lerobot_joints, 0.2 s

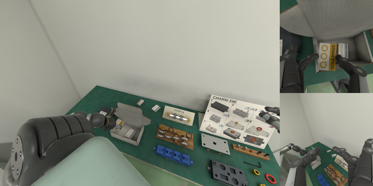R joints 30 44 -2 118 -61 20 164, 525 -107 1391, 27 96 -7, 95 -28 -11, 32, tips 0 -26 145, 23 101 131, 0 24 146, -23 101 131. L joints -39 18 44 128 -67 -43 153, 317 458 973, 50 8 -86, 16 -99 0, 44, tips 0 35 145, 23 -82 144, 0 -28 146, -23 -82 144. Torso joints 921. Base. Camera 116 56 1655, 55 49 -67, 67 -75 0
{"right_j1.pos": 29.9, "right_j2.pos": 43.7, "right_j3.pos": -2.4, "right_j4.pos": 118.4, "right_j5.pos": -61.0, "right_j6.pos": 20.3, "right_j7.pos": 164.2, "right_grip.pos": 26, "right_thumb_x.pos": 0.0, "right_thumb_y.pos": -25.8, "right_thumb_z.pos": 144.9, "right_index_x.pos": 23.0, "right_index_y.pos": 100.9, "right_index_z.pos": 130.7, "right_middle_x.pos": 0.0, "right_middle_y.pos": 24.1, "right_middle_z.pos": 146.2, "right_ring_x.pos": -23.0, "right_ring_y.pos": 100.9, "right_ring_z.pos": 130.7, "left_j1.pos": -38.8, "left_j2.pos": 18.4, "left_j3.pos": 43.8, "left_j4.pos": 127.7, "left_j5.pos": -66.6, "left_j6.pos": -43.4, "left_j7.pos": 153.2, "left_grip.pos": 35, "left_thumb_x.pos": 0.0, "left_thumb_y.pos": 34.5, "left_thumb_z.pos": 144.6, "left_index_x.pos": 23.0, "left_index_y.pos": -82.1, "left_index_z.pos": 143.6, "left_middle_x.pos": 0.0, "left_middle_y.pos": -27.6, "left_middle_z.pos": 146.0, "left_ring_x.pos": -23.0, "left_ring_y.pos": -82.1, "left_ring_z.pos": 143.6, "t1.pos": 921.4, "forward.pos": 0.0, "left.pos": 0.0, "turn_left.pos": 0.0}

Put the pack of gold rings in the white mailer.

{"right_j1.pos": 29.8, "right_j2.pos": 43.7, "right_j3.pos": -2.3, "right_j4.pos": 118.5, "right_j5.pos": -61.0, "right_j6.pos": 20.3, "right_j7.pos": 164.2, "right_grip.pos": 26, "right_thumb_x.pos": 0.0, "right_thumb_y.pos": -25.7, "right_thumb_z.pos": 145.2, "right_index_x.pos": 23.0, "right_index_y.pos": 103.1, "right_index_z.pos": 129.3, "right_middle_x.pos": 0.0, "right_middle_y.pos": 24.5, "right_middle_z.pos": 146.3, "right_ring_x.pos": -23.0, "right_ring_y.pos": 103.1, "right_ring_z.pos": 129.3, "left_j1.pos": -35.2, "left_j2.pos": 15.1, "left_j3.pos": 35.2, "left_j4.pos": 131.9, "left_j5.pos": -64.2, "left_j6.pos": -53.3, "left_j7.pos": 155.5, "left_grip.pos": 24, "left_thumb_x.pos": 0.0, "left_thumb_y.pos": 24.0, "left_thumb_z.pos": 142.6, "left_index_x.pos": 23.0, "left_index_y.pos": -81.8, "left_index_z.pos": 143.8, "left_middle_x.pos": 0.0, "left_middle_y.pos": -12.7, "left_middle_z.pos": 142.0, "left_ring_x.pos": -23.0, "left_ring_y.pos": -81.8, "left_ring_z.pos": 143.8, "t1.pos": 921.5, "forward.pos": -0.1, "left.pos": -0.1, "turn_left.pos": 0.0}
